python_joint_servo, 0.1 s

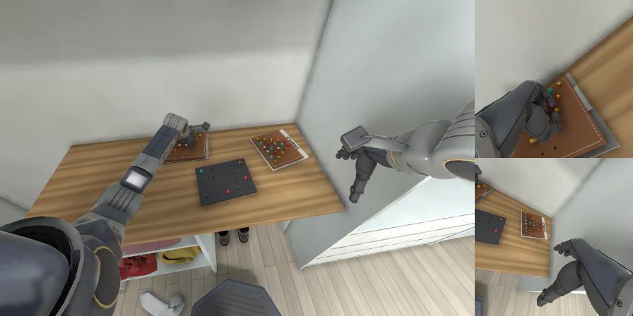R joints 58 94 -56 127 80 -100 64, 390 -181 297, 0 0 -100, 100 2 0, 96, tips 15 -12 123, 21 106 124, 4 106 125, -13 107 122, -28 104 102. L joints 36 53 -52 57 23 -61 27, 669 344 25, 0 0 -100, -95 -32 0, 4, tips 18 -33 106, 18 -60 108, 6 -43 70, -10 -41 62, -22 -40 56. Torso joints 561. Base. Camera 111 15 620, 65 13 -75, 19 -98 0
right.servo_j([1.010, 1.643, -0.970, 2.224, 1.390, -1.753, 1.123])
right.gripper.move(0.096)
right.move_thumb(0.015, -0.012, 0.123)
right.move_index(0.021, 0.106, 0.124)
right.move_middle(0.004, 0.106, 0.125)
right.move_ring(-0.013, 0.107, 0.122)
right.move_little(-0.028, 0.104, 0.102)
left.servo_j([0.636, 0.927, -0.906, 0.996, 0.401, -1.067, 0.476])
left.gripper.move(0.004)
left.move_thumb(0.018, -0.033, 0.106)
left.move_index(0.018, -0.060, 0.108)
left.move_middle(0.006, -0.043, 0.070)
left.move_ring(-0.010, -0.041, 0.062)
left.move_little(-0.022, -0.040, 0.056)
torso.move(0.561)
base.move(0.000, 0.000, 0.000)

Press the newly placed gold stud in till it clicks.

left.servo_j([0.640, 0.931, -0.902, 1.013, 0.402, -1.086, 0.476])
left.gripper.move(0.000)
left.move_thumb(0.018, -0.036, 0.106)
left.move_index(0.019, -0.055, 0.108)
left.move_middle(0.006, -0.043, 0.074)
left.move_ring(-0.010, -0.040, 0.066)
left.move_little(-0.021, -0.039, 0.060)
